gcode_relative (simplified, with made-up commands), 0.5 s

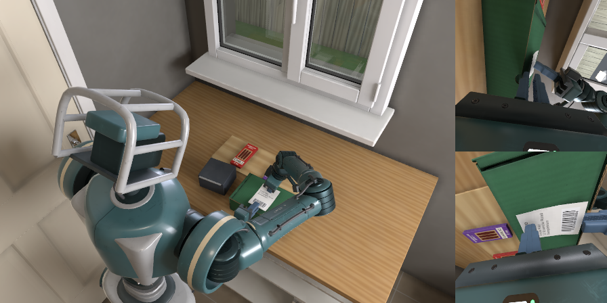R 531 -81 870, 0 27 -96, -100 -2 0, 0. L 429 -79 872, 97 3 -25, 25 -1 97, 10. Base. Camera -254 -514 2021, 54 43 -72, 59 -81 -5

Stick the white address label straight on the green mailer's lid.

T2 G91 G1 X-28.2 Y-0.6 Z3.2
